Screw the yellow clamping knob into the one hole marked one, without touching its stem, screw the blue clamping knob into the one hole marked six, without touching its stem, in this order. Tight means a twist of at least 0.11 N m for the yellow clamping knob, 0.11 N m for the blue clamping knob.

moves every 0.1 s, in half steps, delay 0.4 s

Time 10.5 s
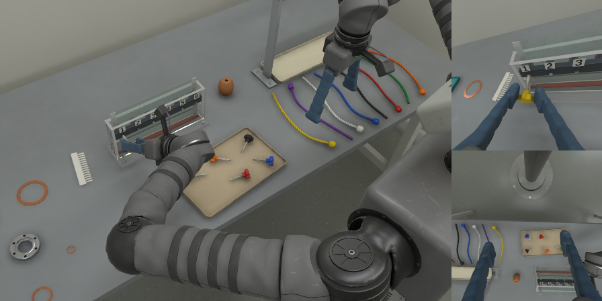C551 R564688444500600500432500427124e622638502 L445755465432555549573542554028e468693356

hold
L500500500500500500520
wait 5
L500500500503500497500
L500500500515502490500
L499502499532504478500
L499502499550506468500
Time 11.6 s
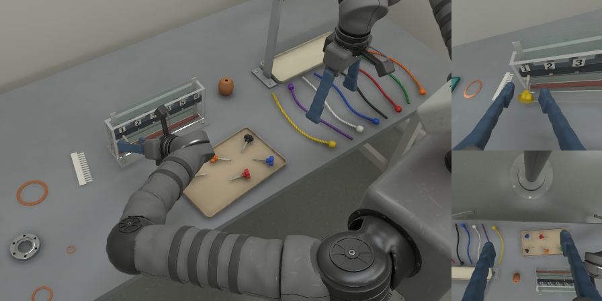C551 R564688444500600500432500427124e622638502 L445755465432555549573542554048e468693356

L500502500563506460500
L500500500574504454500
L500500500581502453500
L500500500586498450500
L500500500589492447500
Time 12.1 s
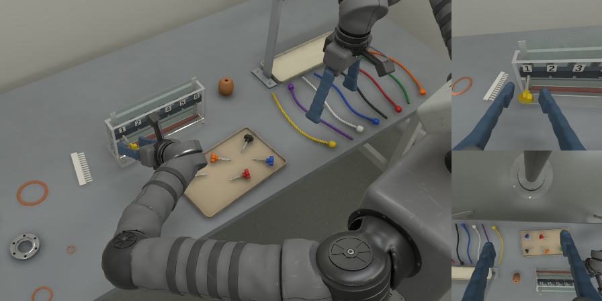C551 R564688444500600500432500427124e622638502 L445755465441551563578517560048e466695346

L500502500586488444500
L500502497584482444500e581632464
L498504496578478447500e589628482
L498504496571476449500
L497504497561476453500
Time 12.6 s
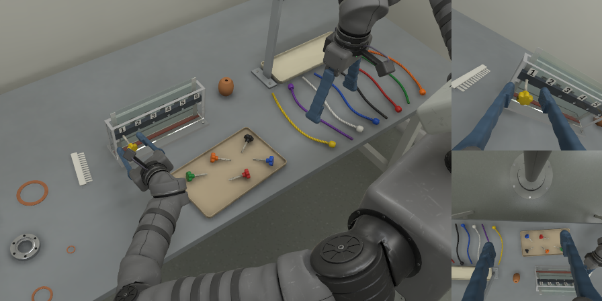C551 R564688444500600500432500427124e622638502 L445755466453526584571454554048e473714331

L499502499550478459500
L499502499533484474500
hold
L499500499507496496500
hold
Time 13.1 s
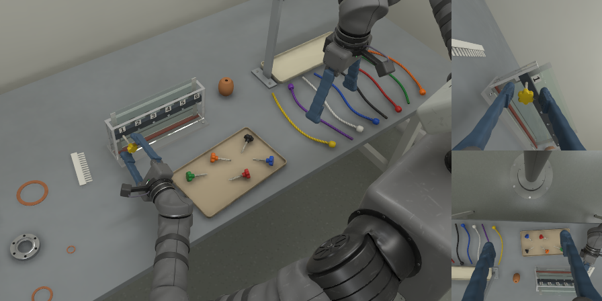C551 R564688444500600500432500427124e622638502 L445755465445503583540414530048e489735330

hold
L499498501499500501472
L499498501493500510500
L499498501470500543500
L500500500444500579500
L500500500423500609500
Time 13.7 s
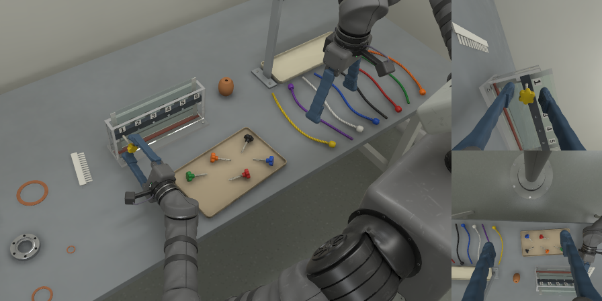C551 R564688444500600500432500427124e622638502 L445755465441500581534409525048e493739331

L501498501415500621500e451448511
L501498501411500625500e451446514
L500498500411500625500e454446517
L500500500410502627500e459448517
L500500500410502627500e462450519
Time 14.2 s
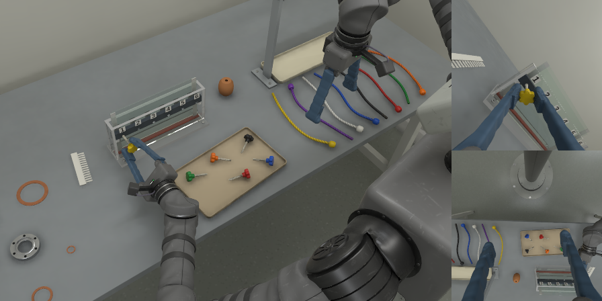C551 R564688444500600500432500427124e622638502 L444755465441500581567444549022e487733332

L500500500410502627500e465450519
L500500500411500625500e468452522
L500500500411500625500e469452523
L500498500411500625500e472452526
L501498499410502627500e474450528
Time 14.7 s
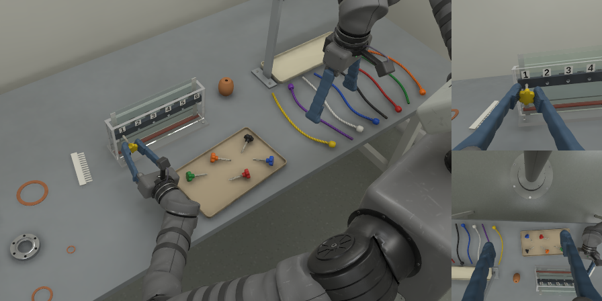C551 R564688444500600500432500427124e622638502 L444755465441500581571548552022e478722336

L500498497414502620515
L500498497438502585500
L500498497474500539500
L501498499518500476500
L500500500553500424500
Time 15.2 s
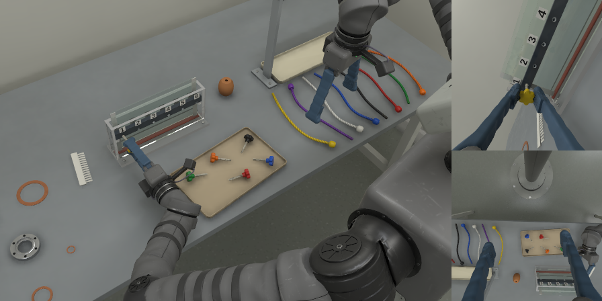C551 R564688444500600500432500427124e622638502 L444755465441500581498600499022e473713341

L499500501577500391500
L500500500588500376500e522544474
L499500499590500373500
L500500500592500372500
L500500500592500372500
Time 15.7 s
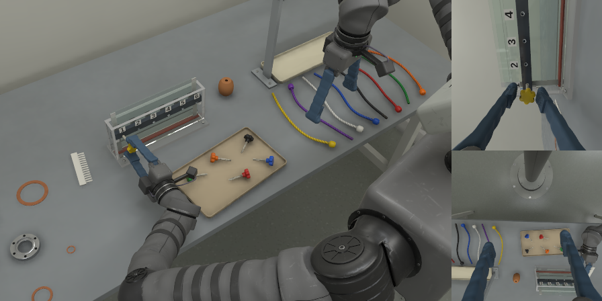C551 R564688444500600500432500427124e622638502 L444755465442500581496600497037e474715340

L500500500592500372500
L499500499592500372500e535548481
L500500497592500372500e538546484
L500500500590500373500
L500500500590500373500
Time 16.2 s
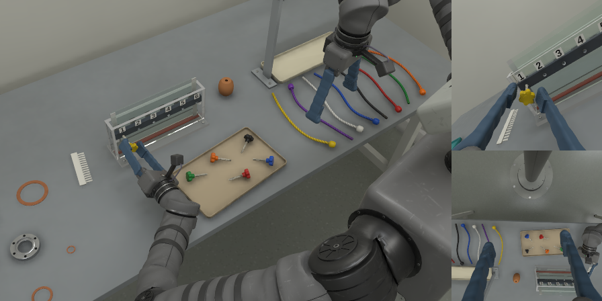C551 R564688444500600500432500427124e622638502 L444755465442500581571549551037e480724335

L500500500592500372500
L500500497586500378483
L500500497560498414500
L499500499526498461500
L500500500482500524500e483486503
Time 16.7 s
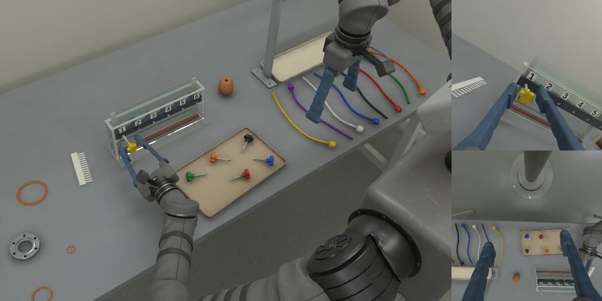C551 R564688444500600500432500427124e622638502 L445755466442500581567444548037e488735332

L501498501447500576500e462464505
L501498501423500609500e448450508
L501498501412500624500
L501498501410502630500
L500498500410502630500
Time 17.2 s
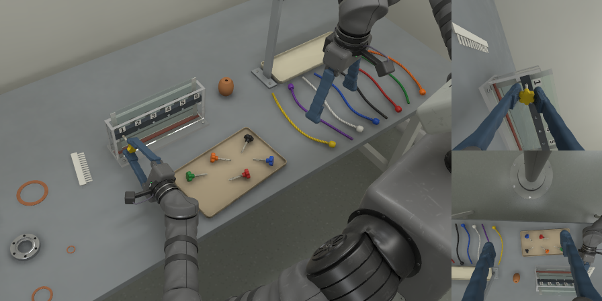C551 R564688444500600500432500427124e622638502 L444755465441500581541414530023e491737331

L500498500410502630500
L500500500408500628500e459448519
L500500500408500628500e462446522
L500500500408500628500e464446524
L500500500408500628500e468448525
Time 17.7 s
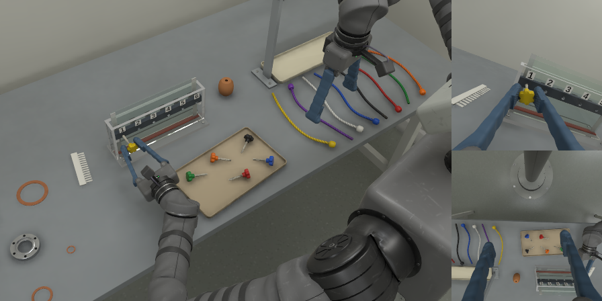C551 R564688444500600500432500427124e622638502 L444755465441500581580513558023e482727334

L500498500408500628500
L500498500408502628500
L500498500414502622514
L499498499438502588500
L499498499473500540500
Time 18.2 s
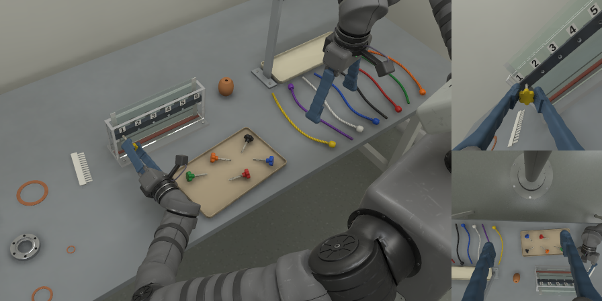C551 R564688444500600500432500427124e622638502 L444755465441500581534591525023e475717339

L500498497518500476500
L501502499553500424500
L500502500577500391500e518538476
L500500500588500376500e522542474
L500500500590500373500e525544474
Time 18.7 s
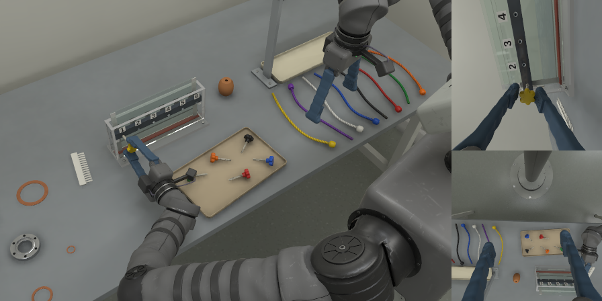C551 R564688444500600500432500427124e622638502 L444755465442500581473594481037e472712342

L500500500592500372500e528546474
L500500500592500372500
L500500500592500372500
L500500500592500372500
L501500499590500373500
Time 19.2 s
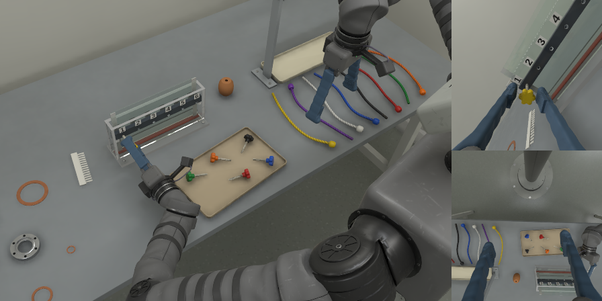C551 R564688444500600500432500427124e622638502 L444755465441500581546582533037e477720337

L500500497590500373500e541548483
L500500497592500372500e542548485
L499500499592500372500
L500500500586500378500
L499500499562500412500
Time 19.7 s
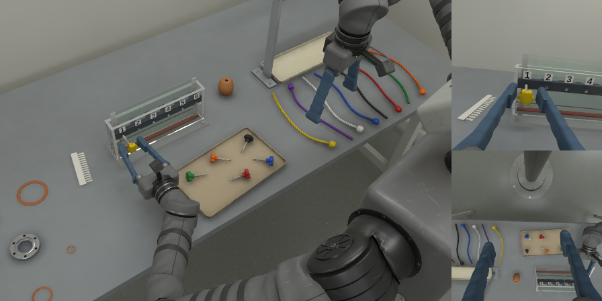C551 R564688444500600500432500427124e622638502 L444755465441500581578474557037e485730333

hold
L500500500514498483500
hold
L500500500
hold
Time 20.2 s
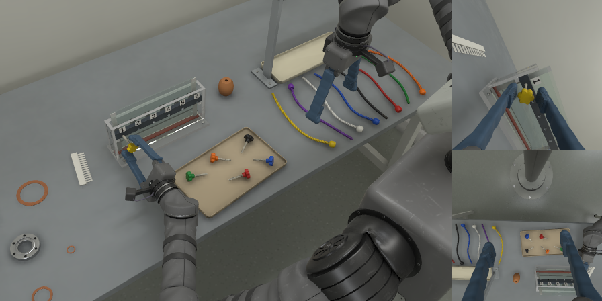C551 R564688444500600500432500427124e622638502 L444755465442500581532408523037e493739331

L499500499499500501483
hold
L499500501482500524500
L499500501456500563500
L499498501430500599500e452456507
L500498500417500619500e446446510
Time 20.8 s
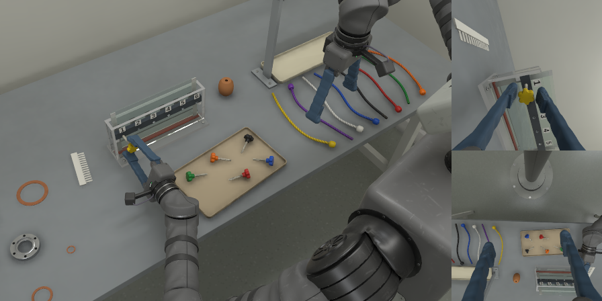C551 R564688444500600500432500427124e622638502 L444755465441500581530407522037e493739331

L500498500411500625500
L500498500410500627496
L500498500408500628500
L500498500408500628500
L500498500408502628500e461446521
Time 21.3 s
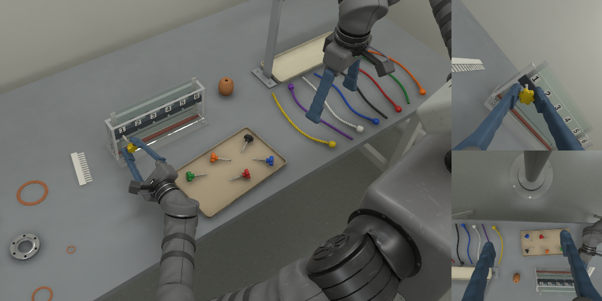C551 R564688444500600500432500427124e622638502 L444755465441499581570449551024e486732333

L500500500408502628500e464446524
L500500500408500628500e465446525
L500498500408500628500
L500498500408500628500
L500498500408502628500
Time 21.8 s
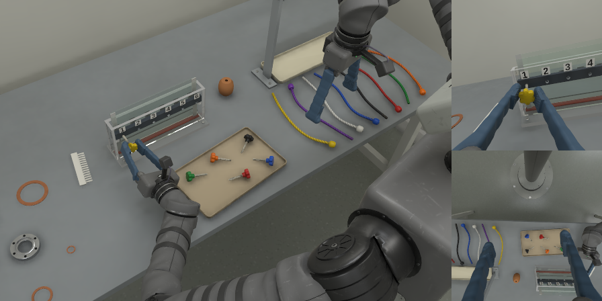C551 R564688444500600500432500427124e622638502 L444755465441500581568555549024e478722336

L499498499425502605513
L499498499454500566500
L499498499496500507500
L499498499537500447500
L501502499567500404500e514530477
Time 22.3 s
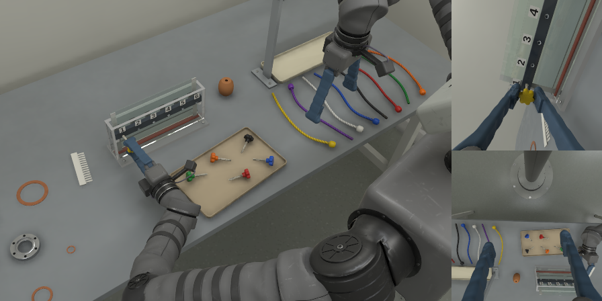C551 R564688444500600500432500427124e622638502 L444755466441500581490599493024e472712342

L503502500583500381500
L501500499589500375500
L501500499590500373500
L499500499590500373500
L500500500592500372500e532546478
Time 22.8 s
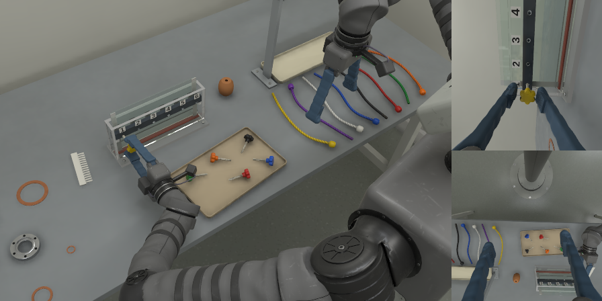C551 R564688444500600500432500427124e622638502 L444755465441500581505600503037e474715340

L499500499592500372500e532546481
L500500500592500372500e536548482
L500500500592500372500e541550483
L500500500592500372500e545552485
L499500499592500372500e548552488
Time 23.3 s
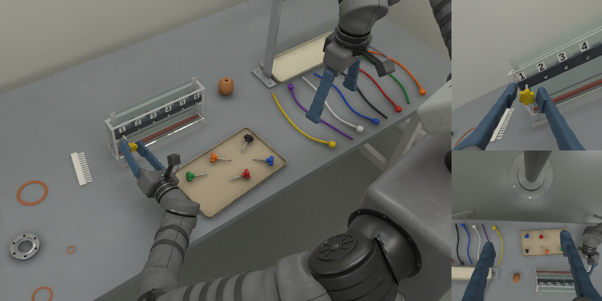C551 R564688444500600500432500427124e622638502 L444755465442500581575539554037e480725334

L500500500592500372500e554554490
L499500499575498395483e545544493
L499500499545498435500e530528498
L499500499506500494500e503502500
L500500500463500553500e477478503
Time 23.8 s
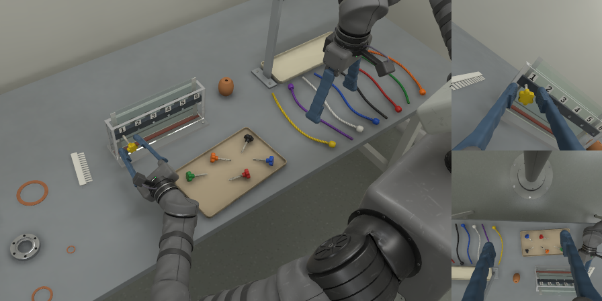C551 R564688444500600500432500427124e622638502 L444755466442500581561434544037e489735332

L500500500433500596500e459460505
L501498501415500618500e452450510
L500498500410500627500e452448512
L500500500408500628500e454448514
L500500500410500630500e457448517
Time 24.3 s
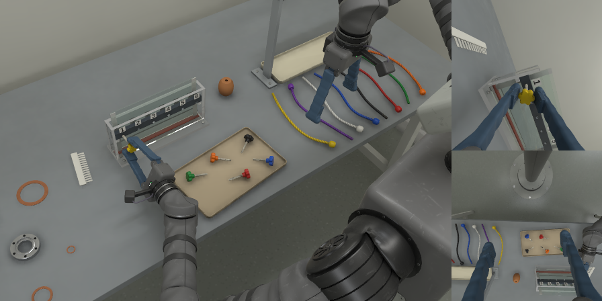C551 R564688444500600500432500427124e622638502 L444755465441500581547418534024e489736332

L500500500408500628500e461448518
L500500500408500628500e464450521
L500500500408500628500e467450521
L500500500410500627500e469450523
L499500499410502627500
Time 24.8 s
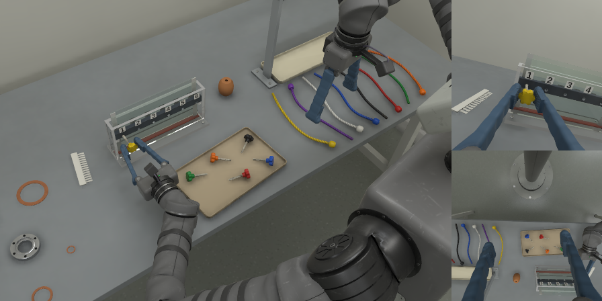C551 R564688444500600500432500427124e622638502 L444755466441500581578525557024e480725335

L499500499408502628500
L499498499410502630500
L499498499425500605513
L500498497454500566500
L500498497495500509500
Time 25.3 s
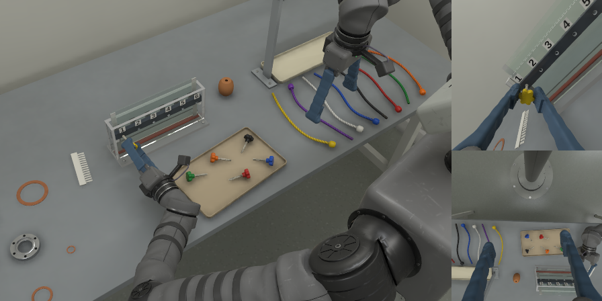C551 R564688444500600500432500427124e622638502 L444755466441500581526595518024e474715340

L500498497537500447500e507514487
L503500500567500404500e515532478
L501500501583500381500e521542475
L500500500589500375500e525548474
L499500499590500373500e528548474
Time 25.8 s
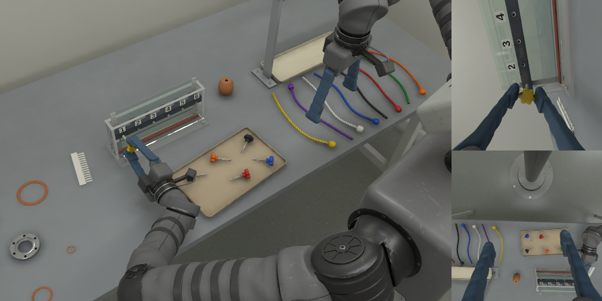C551 R564688444500600500432500427124e622638502 L444755465441500581476596483037e472712341

L499500499592500372500e529548475
L500500500592500372500
L500500500592500372500
L500500500592500372500
L499500499592500372500
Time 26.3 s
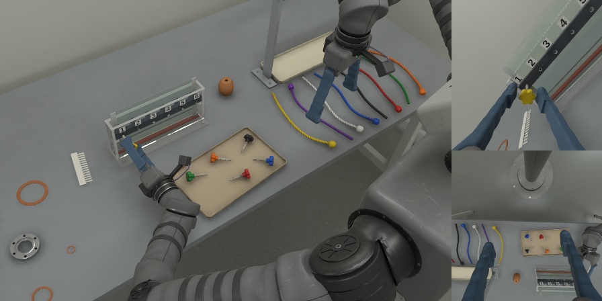C551 R564688444500600500432500427124e622638502 L444755465442500581554575538037e477721336

L499500499592500372500e542550485
L499500499590498373500e545548488
L500500500590498373500e549550492
L501500499575500395500
L501500499548500432500
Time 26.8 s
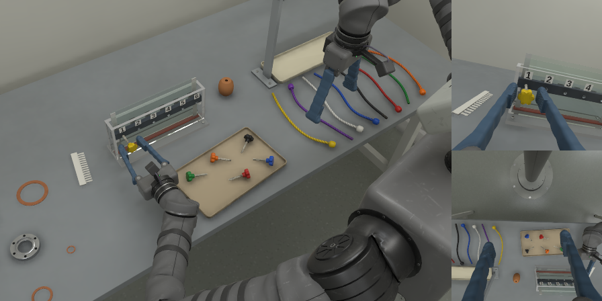C551 R564688444500600500432500427124e622638502 L444755466442500581578473556037e485731332

hold
hold
L500500500
hold
L500500500500500500483
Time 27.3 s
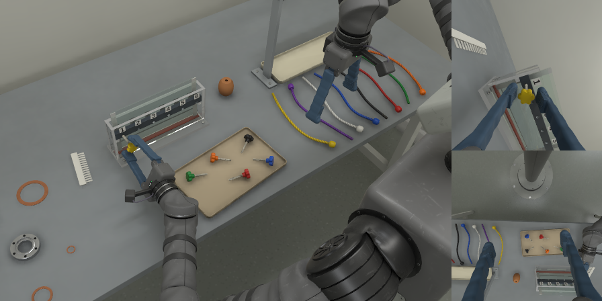C551 R564688444500600500432500427124e622638502 L444755465441500581532408523037e493739331

L500500500499500501500
L499500501493500510500
L499500501470500543500
L499500501444500582500
L500498500422500611500
L500498500412500624500e449446513
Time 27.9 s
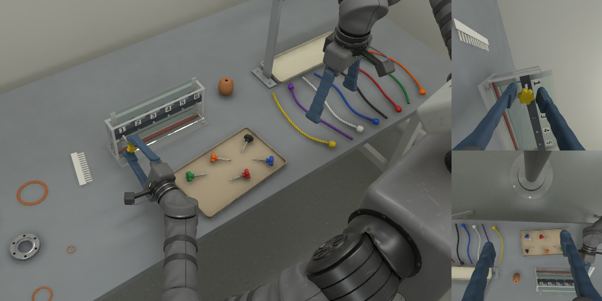C551 R564688444500600500432500427124e622638502 L444755465441500581533409524032e493739331

L500498500410500627500e451444514
L500498500410500627500e454444517
L500498500408500628500
L500498500408502628500
L500498500410502630500
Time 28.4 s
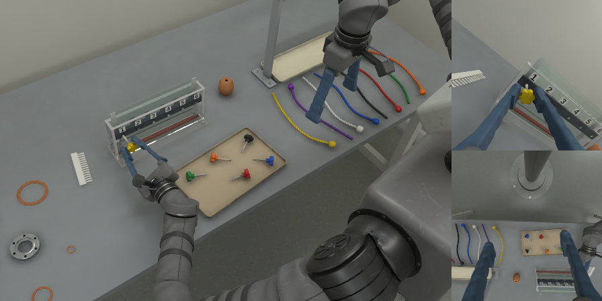C551 R564688444500600500432500427124e622638502 L444755466441500581577470556024e485730333

L500498500410502630500
L500498500410500630500e470450526
L500498500408500628500e471448528
L499498499408500628500e472448529
L499498499415500621513e477452527
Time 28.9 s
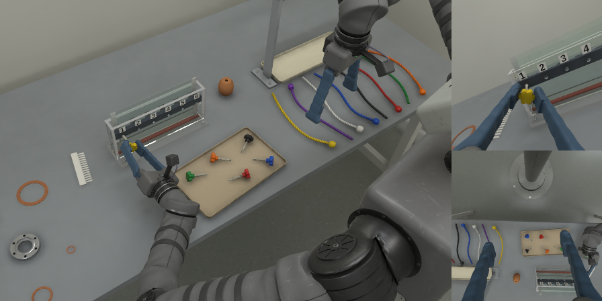C551 R564688444500600500432500427124e622638502 L444755466442500581556572541024e477721337

L499498499438500585500
L499498499471500539500
L501500499516500474500
L503502500553500424500
L503502500577500391500
